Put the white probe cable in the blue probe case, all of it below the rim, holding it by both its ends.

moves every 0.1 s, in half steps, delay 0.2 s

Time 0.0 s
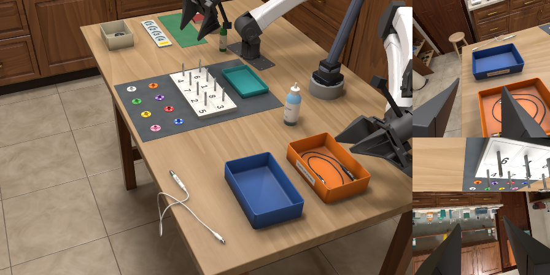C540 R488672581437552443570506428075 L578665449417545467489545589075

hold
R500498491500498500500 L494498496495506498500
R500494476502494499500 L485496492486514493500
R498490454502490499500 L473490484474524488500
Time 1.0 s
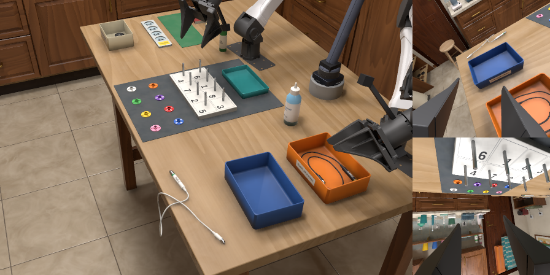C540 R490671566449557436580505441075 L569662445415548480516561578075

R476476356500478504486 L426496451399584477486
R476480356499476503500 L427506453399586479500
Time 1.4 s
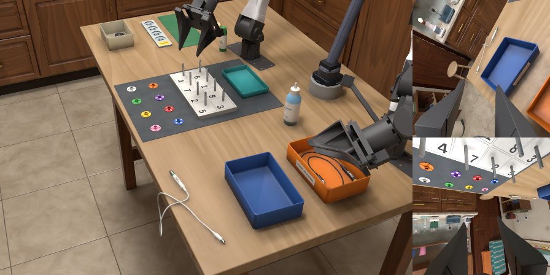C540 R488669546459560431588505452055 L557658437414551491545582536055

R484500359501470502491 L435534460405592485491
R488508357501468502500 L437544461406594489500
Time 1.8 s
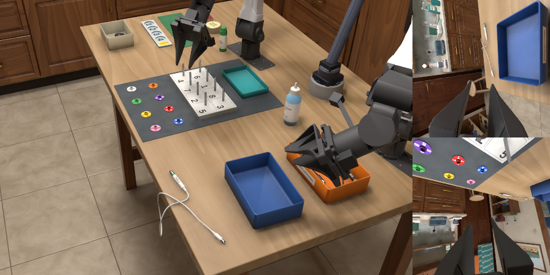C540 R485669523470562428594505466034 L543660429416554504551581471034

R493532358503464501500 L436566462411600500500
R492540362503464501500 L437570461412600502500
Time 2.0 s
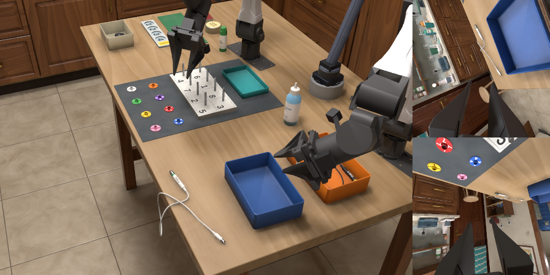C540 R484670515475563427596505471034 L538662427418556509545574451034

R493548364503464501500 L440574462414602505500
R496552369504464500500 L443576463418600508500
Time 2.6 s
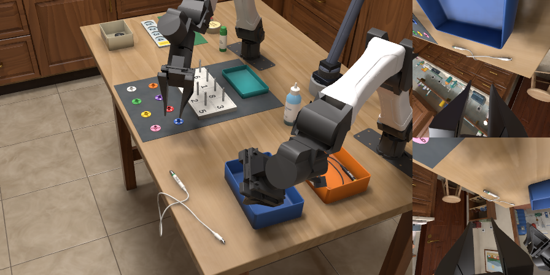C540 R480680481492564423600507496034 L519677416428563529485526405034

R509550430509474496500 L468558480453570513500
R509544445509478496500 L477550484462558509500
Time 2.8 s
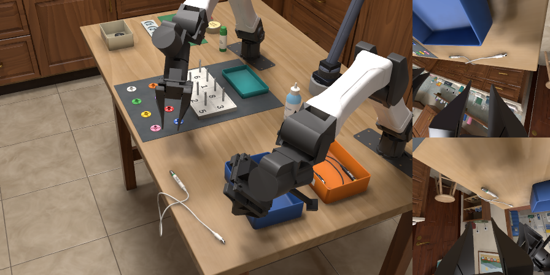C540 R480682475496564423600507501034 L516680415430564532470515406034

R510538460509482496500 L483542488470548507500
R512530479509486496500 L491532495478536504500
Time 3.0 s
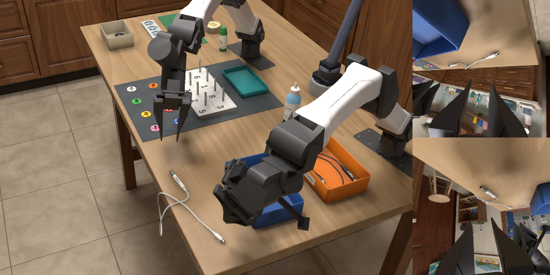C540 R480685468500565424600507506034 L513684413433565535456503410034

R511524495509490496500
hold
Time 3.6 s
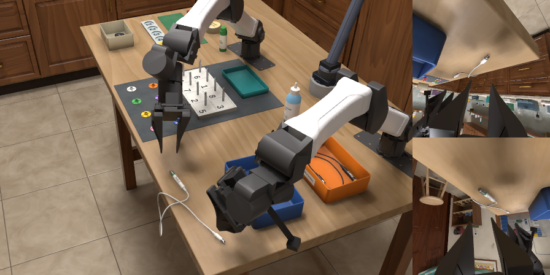C540 R480688464505567426599506512034 L511688412437567540440491420034

R521550479506496490500 L494542507497508499500
R526566476509496487500 L487552506496510502500
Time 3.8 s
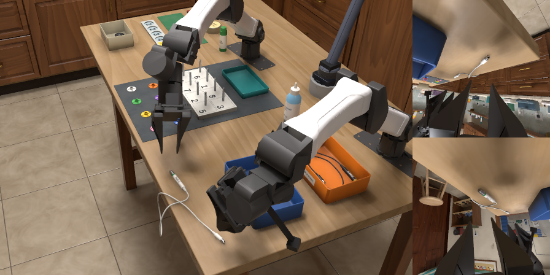C540 R480689463506567426599506512034 L511689412438567540440492421034

R524568480509498487500 L484558508495510503500
R522564485 L483556506
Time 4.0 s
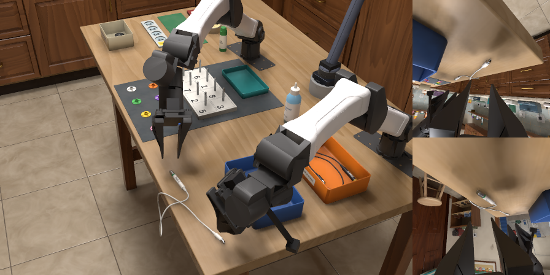C540 R481692461507568427599505514034 L511691413439568541439493421034

R517554490506500490500 L484548503
R514550493 L482542500494504505500
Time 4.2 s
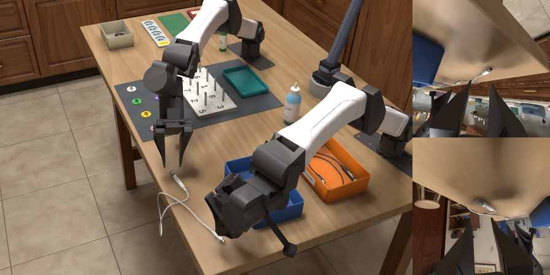C540 R483698458509569428599502514034 L510697414441568543437493423034

R509534491 L484532494
R508526494 L486526493
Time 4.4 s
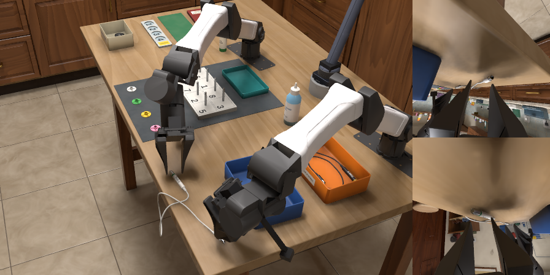C540 R484701458510570429599500514034 L510700415441568543436493423034

R505520497
R506514499501498497466 L490516494495502503466
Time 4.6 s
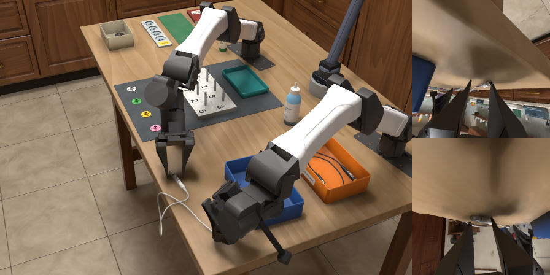C540 R484703457510570429599500514034 L509702415440568543436492424034

hold
R502512499
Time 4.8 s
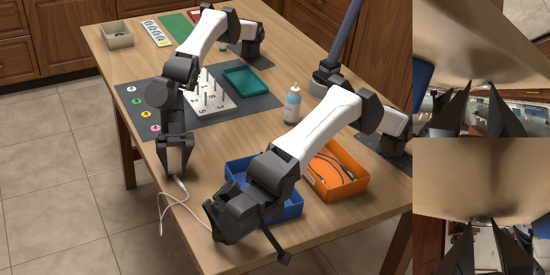C540 R484704457511570429599499514025 L509702415440567544436492424032

hold
hold
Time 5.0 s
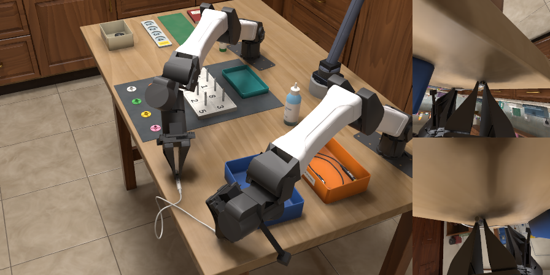C540 R485704457512570429599498515009 L509702415440567544436492424007

hold
hold
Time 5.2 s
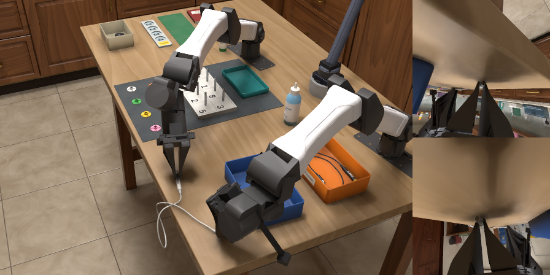C540 R485704457512570429599498515008 L509702415440567544436492424007

hold
hold
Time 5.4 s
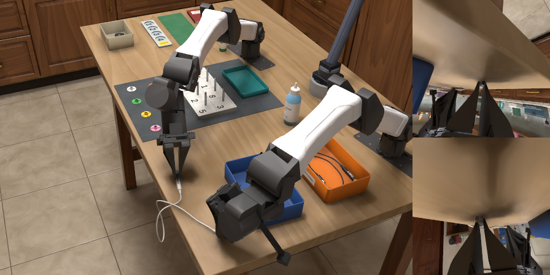C540 R485704457512569429599498515008 L509702415440567544436492424007

hold
hold
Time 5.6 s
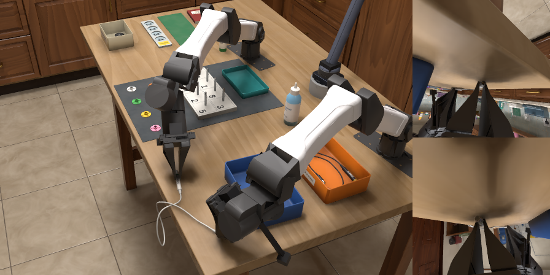C540 R485704457512569429599498515008 L509702415440567544436492424007

hold
hold
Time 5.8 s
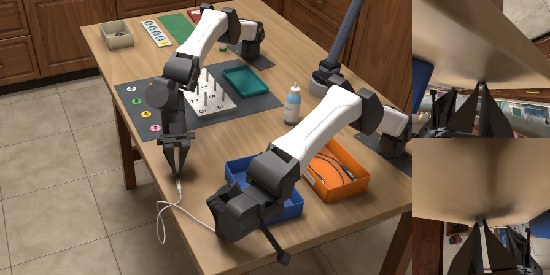C540 R485704457512569429599498515008 L509702415440567544436492424007

hold
hold
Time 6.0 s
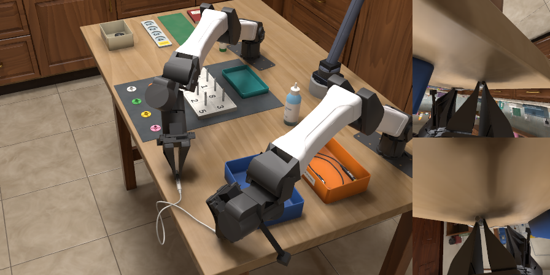C540 R485704457512569429599498515008 L509702415440567544436492424007

R496494500501502502500 L492498493
R496476500499502503500 L492480493493500503500
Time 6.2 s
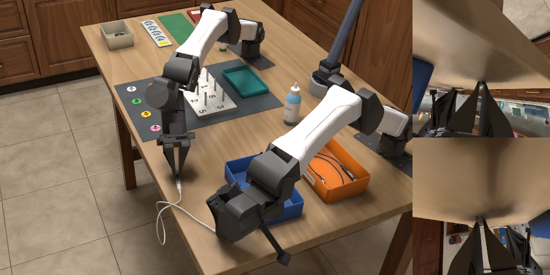C540 R485704457512569429599498515008 L509702415440567544436492424007

R496450500495502503500 L492452493
R497430504495500503500 L497426493494498505500
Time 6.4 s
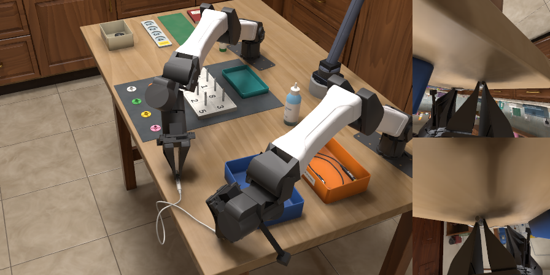C540 R485703457512569429599498515008 L508702415440567544436492424007

R499402503488500503500 L497396495493496508500
R501372497481498502500 L504378503495492509500
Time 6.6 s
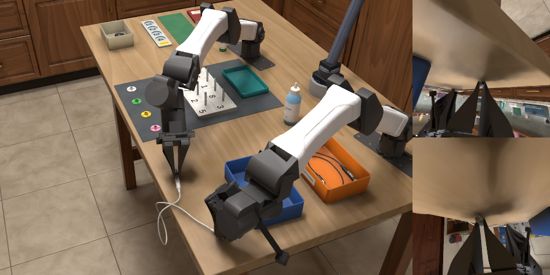C540 R484700457512569428599499515008 L507698414438567542436488424007

R505360497477496502500 L507368510496490511500
R512358497473492499500 L511358515498490514500
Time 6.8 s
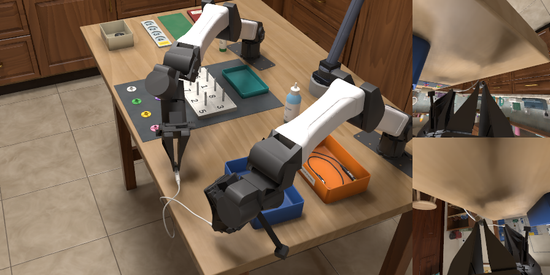C540 R484691456510565425599501515008 L507689414436566540437484424007

R521350497470488497500 L518354520499490516500
R535352499469484495500 L531356528501492515500
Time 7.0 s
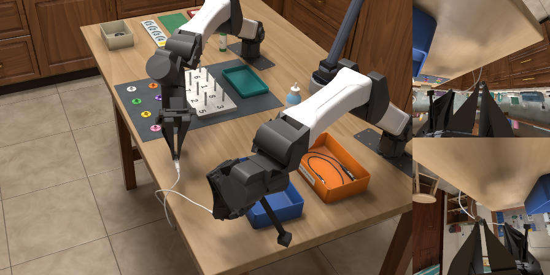C540 R484681456510561421599503515008 L507679414433564537439480423007

R554360501471480494500 L548366537504496514500
R574372503474476492500 L565380544507498510500
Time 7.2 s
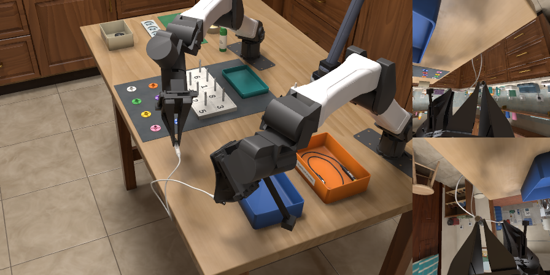C540 R485671456512555418598504518008 L508667415429562534442475422007

R585388506481476492500 L582398552507500510500
R596400508485474492500 L591416557507500510500
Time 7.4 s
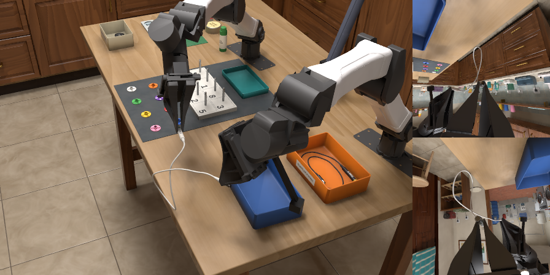C540 R488663457515551416598505521008 L511660416427560532444473422007

R597416514491476491500 L591432557503500512500
R598438520498478490500 L585446553500502513500
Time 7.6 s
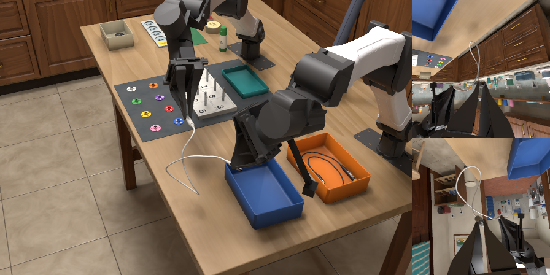C540 R494655457521547414596505526008 L517652419425558532445473421007

R595458524505480491500 L577460546498502514500
R592472525509482491500 L572472539497502512500
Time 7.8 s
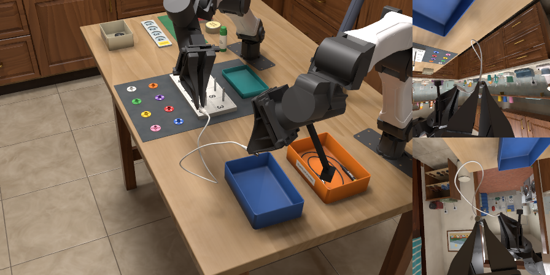C540 R502648457527543414594505533008 L527646425424556532446473420007

R585486526513484494500 L567480535497502512500
R582494528515486495500 L564484532
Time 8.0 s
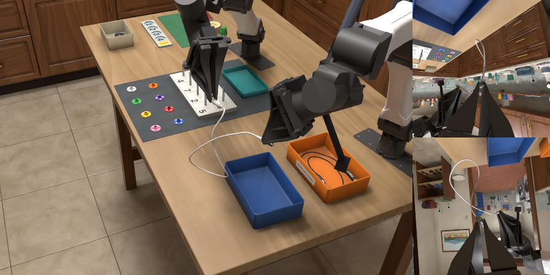C540 R507646458531543415593504536008 L531645427423555532447472420007

R573498528515490495500 L558488528
R566500527514492498500 L552492526497504508500
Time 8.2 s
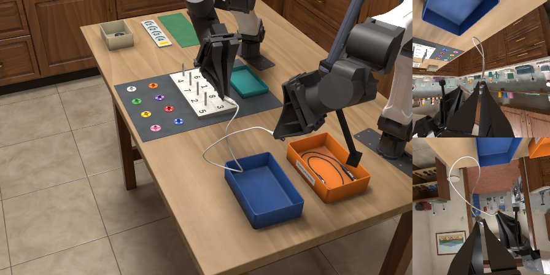C540 R513645459534545417592502540008 L537643430422554532448472419007

R556502525514494498500 L547496524
R546502523513498500500 L540496523
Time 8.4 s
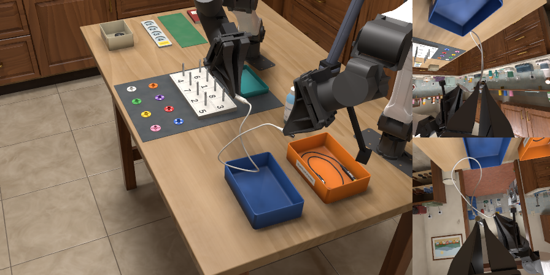C540 R519645460538547420590500543008 L541643431421553531449470420007

R535502519511500499500 L532496520
R526504518509500500500 L524496518
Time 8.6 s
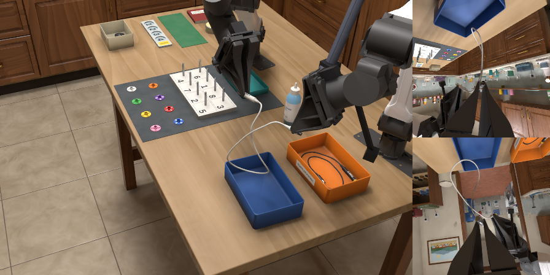C540 R524644462540549423589499545008 L546643432420552530449469420007

R516502515 L516496515
R507500510504502500500 L510496511
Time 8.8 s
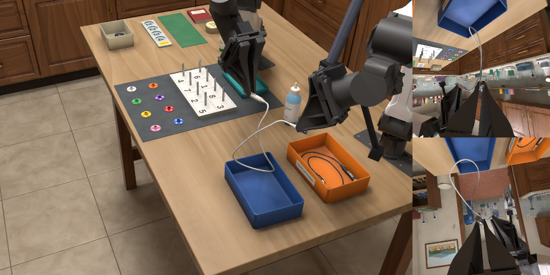C540 R527645463540551424589498546008 L548643433420552531449468420007

hold
hold
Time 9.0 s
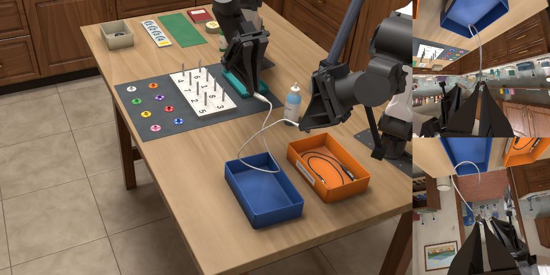C540 R528645464541552425589497546008 L549643434420552531449468420007

R500496504
hold
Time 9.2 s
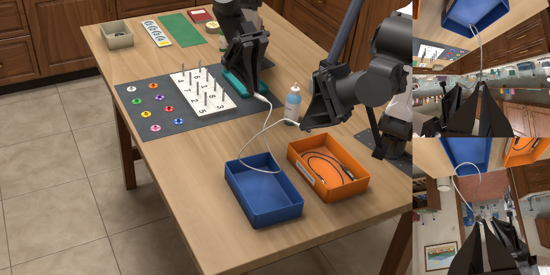C540 R528645464541552425589497546008 L549643434420552531448469420007

hold
hold
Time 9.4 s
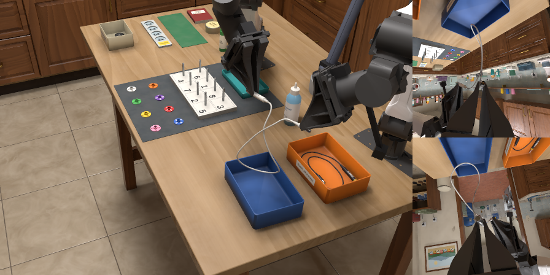C540 R528645464540552425589497546008 L549643434420552531448469420007

hold
hold
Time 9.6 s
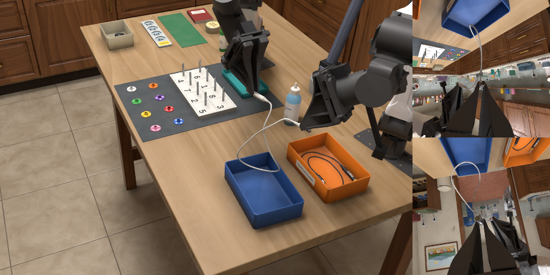C540 R528645464540552425589497546008 L549643434420552531448469420007

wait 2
R497506504504502500500 L498506505497506499500
R494516505506502504500 L494516505495508494500
R484530503509504505500 L485530501493512490500
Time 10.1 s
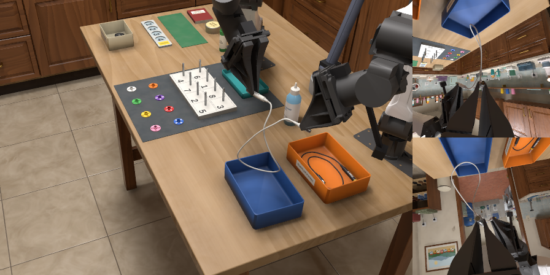C540 R528645464540552425589497546008 L549643434420552531448469420007

R473548499 L474540492491514485500
R456556492509504505500 L459548479491516485500
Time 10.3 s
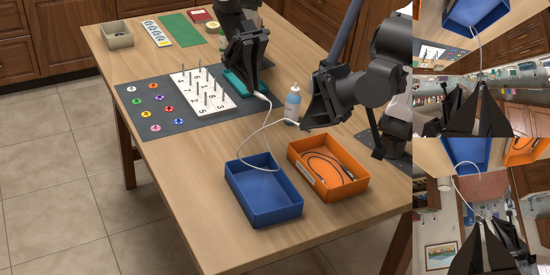C540 R527645464540552425589497545008 L548643435421552533447469422007

R447562485507504506500 L450554473492516484500
R465570492510504506500 L465570477491520482500
